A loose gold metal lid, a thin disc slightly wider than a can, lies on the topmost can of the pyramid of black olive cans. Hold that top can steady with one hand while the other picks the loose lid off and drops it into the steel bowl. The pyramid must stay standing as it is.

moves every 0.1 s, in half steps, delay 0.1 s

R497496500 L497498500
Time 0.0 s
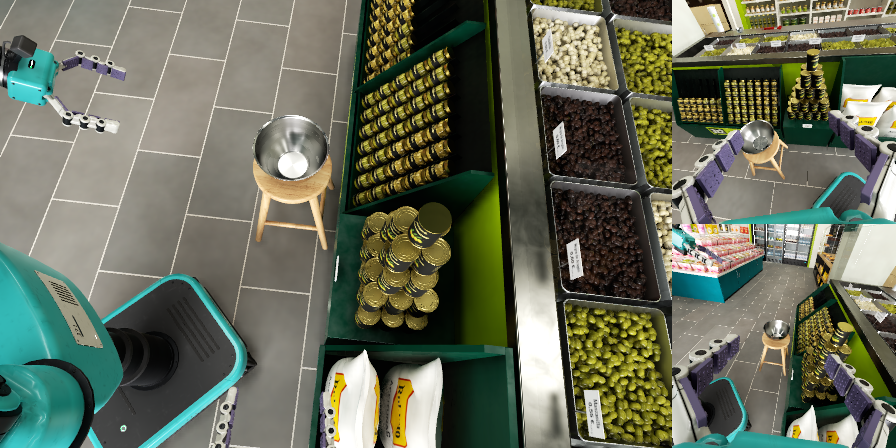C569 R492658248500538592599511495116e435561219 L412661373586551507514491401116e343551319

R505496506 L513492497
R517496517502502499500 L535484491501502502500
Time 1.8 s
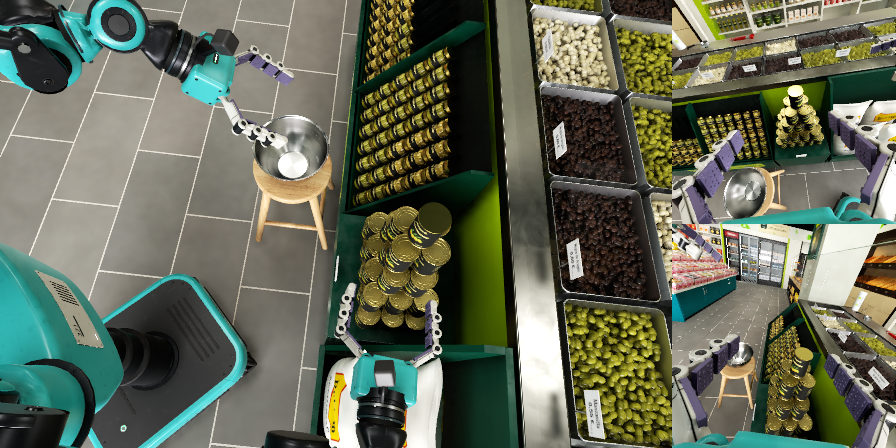C569 R535659285517521596598504481116e456574231 L493639355581559495497496400116e358553316

R562498563508510494500 L630470471504508502500
R562496563508510494500 L630472471501508502500
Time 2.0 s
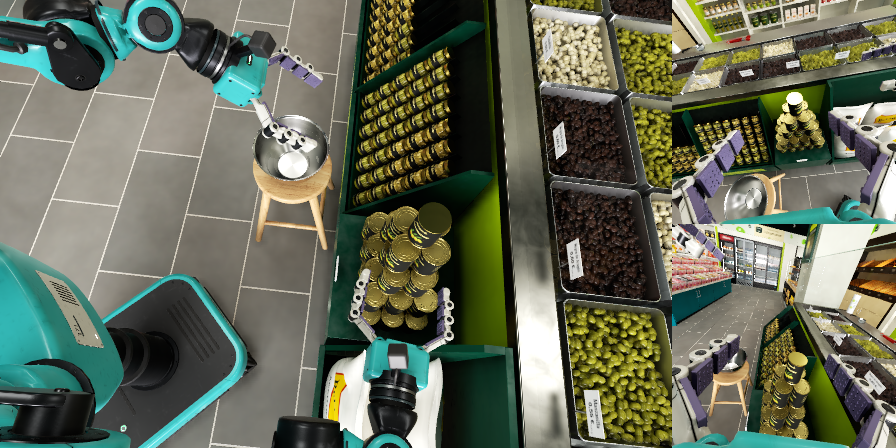C569 R541659291520518596598504479116e459576233 L505637352580560494494498400116e364554318

R560498562508510494500 L629474469501510502500
R560498562506510495500 L629474469501510502500
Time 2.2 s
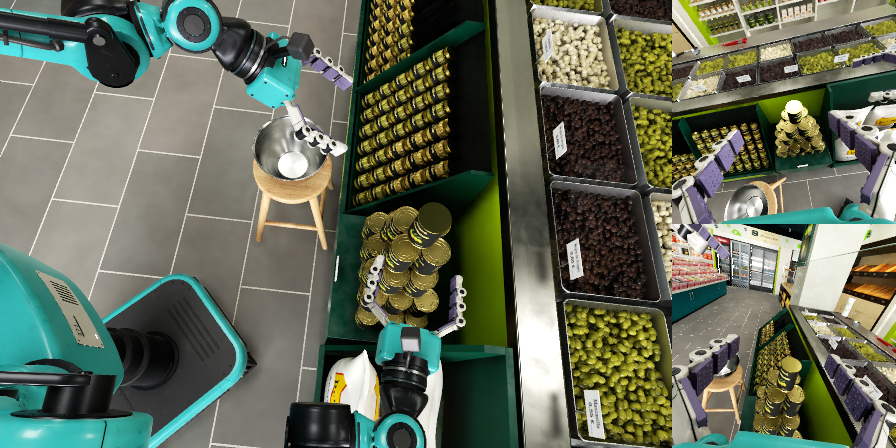C569 R547659297523516596597502476116e462579236 L517634349579561492492498400116e372557319

R560498562506508495500 L627476470503508500500
R556496560506508495500 L621478473503508500500
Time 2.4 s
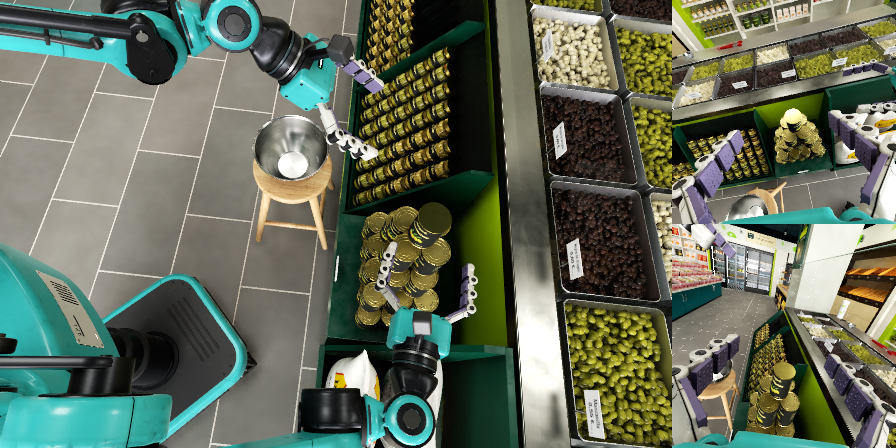C569 R552659302526514596597502474116e464581239 L528632347578562490489498401116e380561321

R550496555507508496500 L608480476503506500500
R540496544507508496500 L590482479503506500500
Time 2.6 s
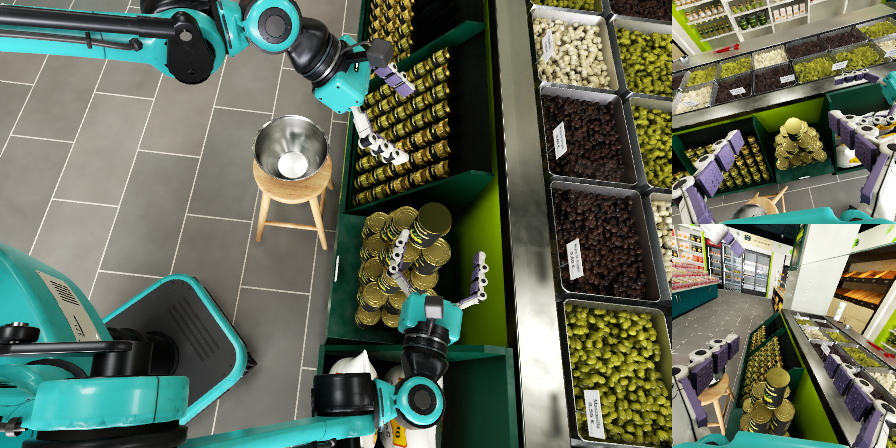C569 R558660308528512595596501472116e466584242 L540631344577563489486499401116e388566321

R526496530 L561486485
R513496515 L530492492
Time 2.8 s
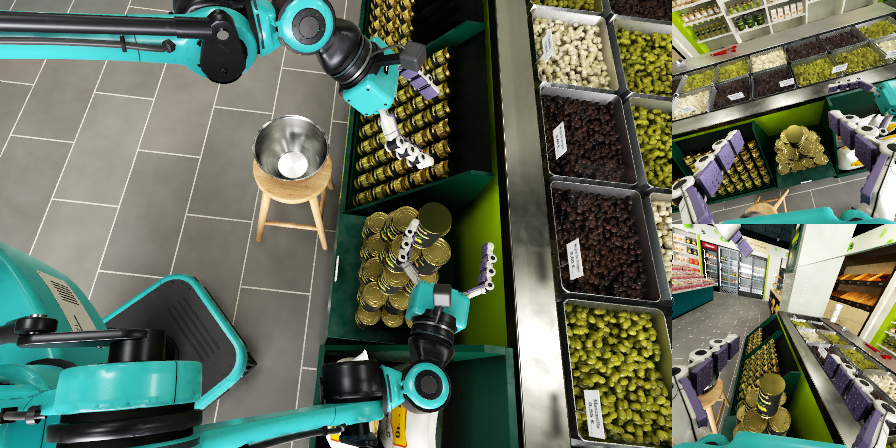C569 R561660312530509595595501470116e468586244 L548630342577563488485500401116e395571322

hold
hold
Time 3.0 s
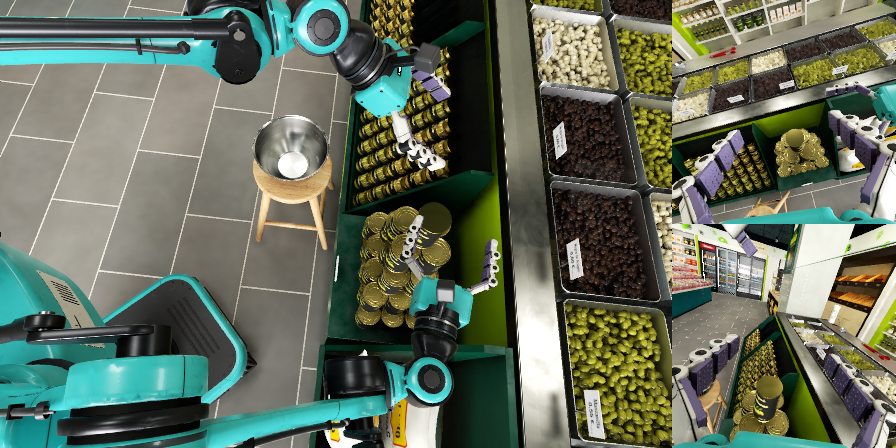C569 R563660313530509595595501469116e468588245 L550629342577563488484500401116e398574322

hold
L496496501500500500500
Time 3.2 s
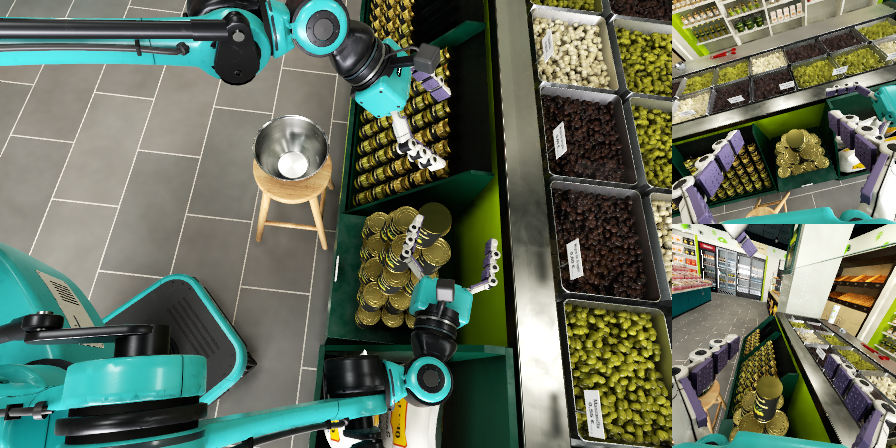C569 R562660313531509595595500469116e468588245 L550629342577563488484500401116e398574322

hold
hold
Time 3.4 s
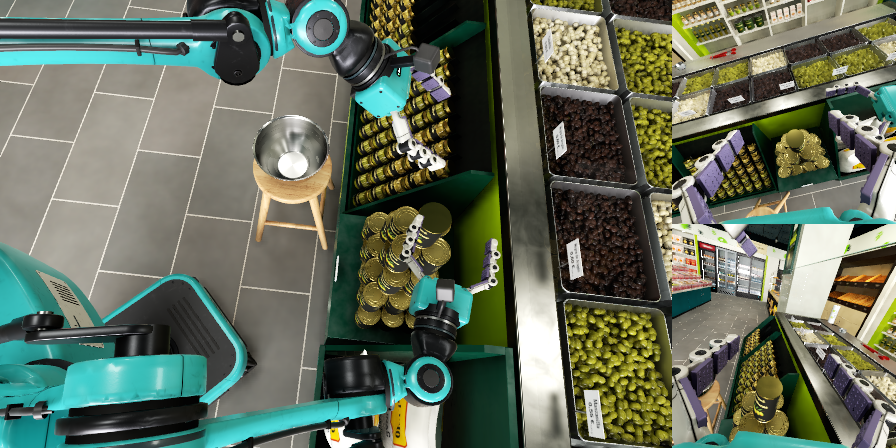C569 R563660313531509595595500469116e468588245 L550629342577563488484500401116e398574322

R494492500
hold
hold
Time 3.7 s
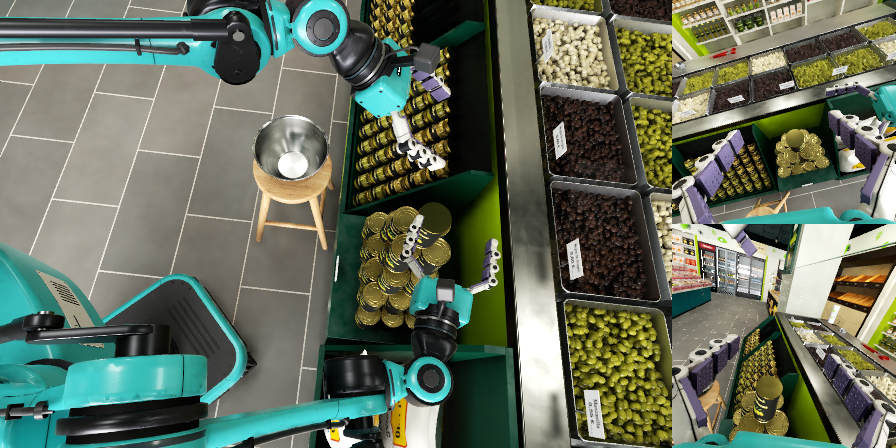C569 R563660313531509595595500469116e468588245 L550629342577563488484500401116e398574322

hold
hold
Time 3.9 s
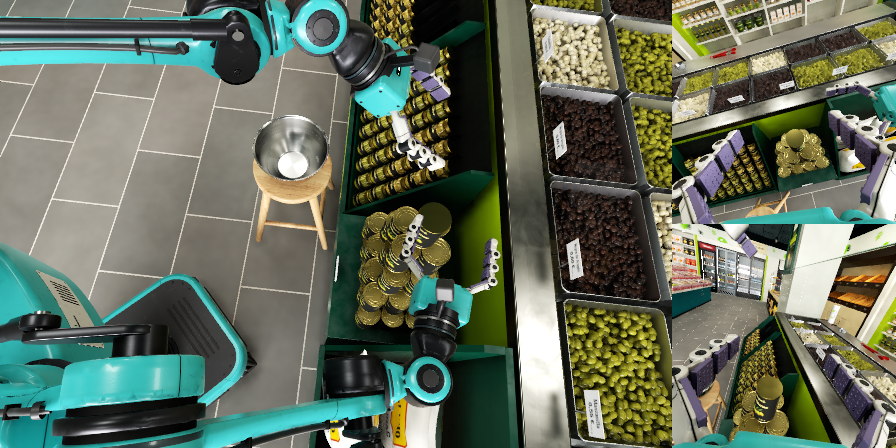C569 R562659313531509595595500469116e468587245 L550629342577563488484500401116e398574322

R496498501 L497500500
R496504501e504514502 L497506500e507518502
R496516501e504526502 L497516500e507528502
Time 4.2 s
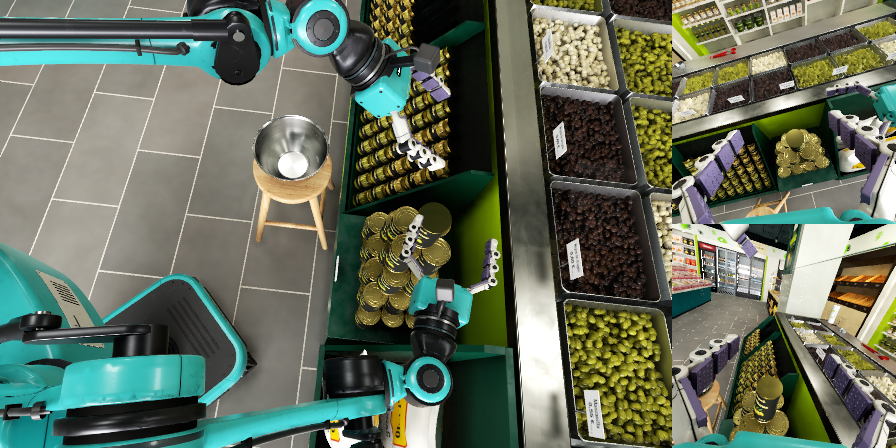C569 R562659313531509595595500469116e468587245 L550630342577563488484500401116e398574322

R497528500e503538500 L497528500e507542502
R497538500e504548502 L497538500e507550502
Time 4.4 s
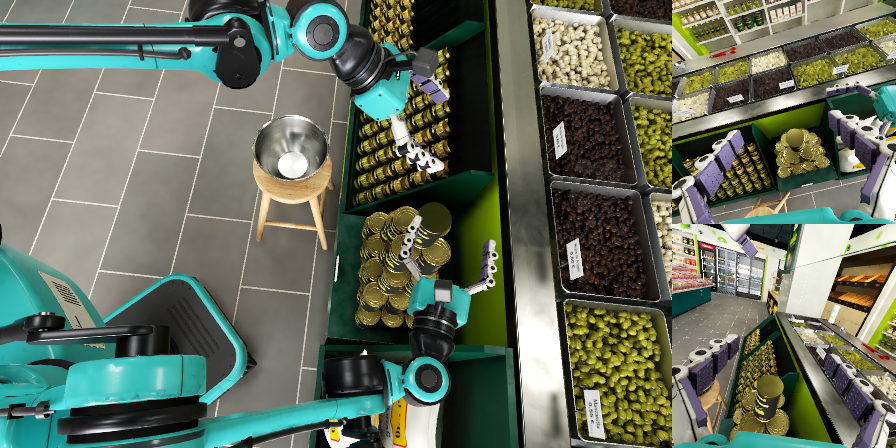C569 R562661313531509595595500469116e468589245 L550632342577563488484500401116e398575322

R497548500e506558500 L496550501e507556502
R497558500e508564501 L496558501e508560503
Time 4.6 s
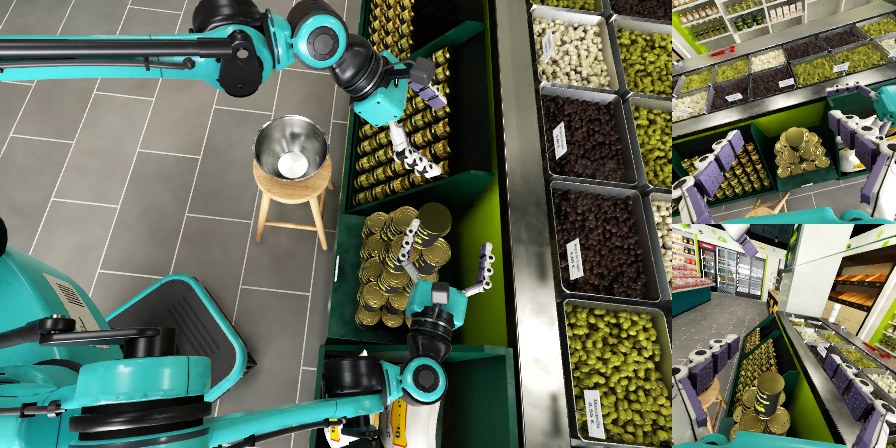C569 R562666313531509595595500469116e468592245 L550636342577563488484500401116e398579322

R497558500e510564502 L496558501e508560503
R497552500e507560502 L497552500e507558502
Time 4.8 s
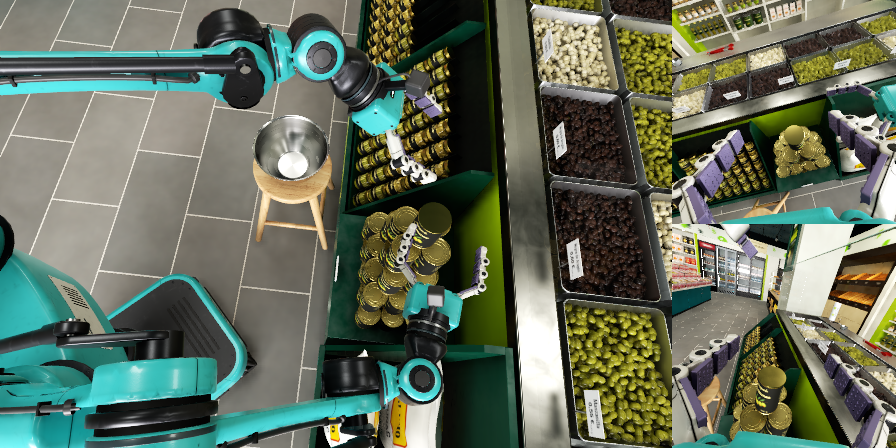C569 R562671313531509595595500469116e469597245 L550642342577563488484500401116e398584322

R497548500e504556502 L497548500e507558502
R496546501e504556502 L497546500e507556502
